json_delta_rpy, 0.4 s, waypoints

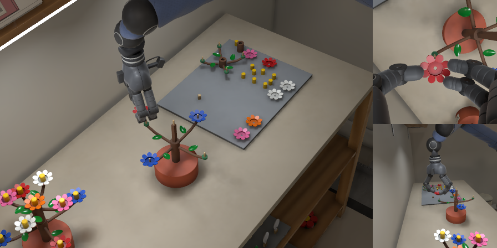R 909 46 189, -4 2 -100, -70 71 5, 33, tips 0 -29 159, 15 28 161, -15 25 160. Base. Camera 306 1153 1390, 27 -65 -71, -93 -36 -3

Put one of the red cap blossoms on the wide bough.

{"arm": {"position": {"x": 7.4, "y": 8.2, "z": -6.9}, "rotation": {"roll": 0.0, "pitch": -0.5, "yaw": 0.0}, "grip": 0.12, "thumb": {"thumb_x": 0.0, "thumb_y": 3.0, "thumb_z": -1.6}, "index": {"index_x": 0.0, "index_y": -4.6, "index_z": -1.8}, "middle": {"middle_x": 0.0, "middle_y": -1.1, "middle_z": -0.5}}}
